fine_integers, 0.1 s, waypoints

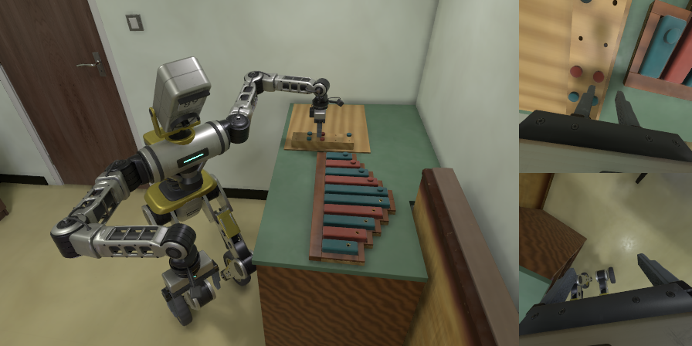R 502 -229 898, 0 0 -100, 0 -100 0, 110. L 108 608 878, 0 0 -100, 68 -73 0, 37. Base. Camera 1030 -365 1652, -66 45 -60, 61 79 -7
50215,-22906,89850,-31412,6,12,11000,10794,60761,87754,-29242,-11471,-40,3708,0,0,0

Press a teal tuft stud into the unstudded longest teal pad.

50210,-22931,89904,-31416,6,3,11000,3934,62059,87008,-28997,-11958,-60,3708,50,1,1
